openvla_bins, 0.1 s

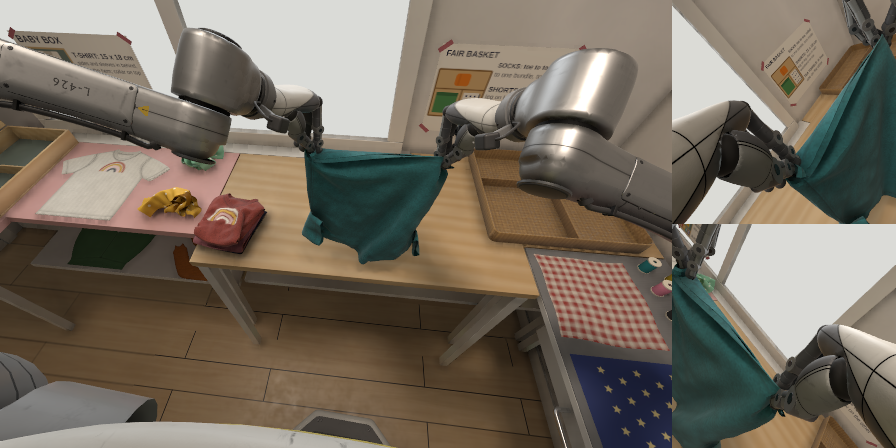R 198 -117 536, -4 49 87, -31 -83 46, 0, tips 18 45 135, 27 55 136, 6 53 136, -11 51 132. L -51 -145 558, 9 51 85, -58 73 -37, 0, tips 19 -54 132, 29 -61 138, 4 -46 131, -11 -49 131. Base. Head 9 52. Camera 1604, 0 -62 -79

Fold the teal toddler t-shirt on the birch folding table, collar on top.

127 140 125 123 129 127 0 128 128 128 128 128 128 128 128 128 128 128 128 127 140 125 124 126 130 0 128 128 128 128 128 128 128 128 128 128 128 128 128 128 128 128 128
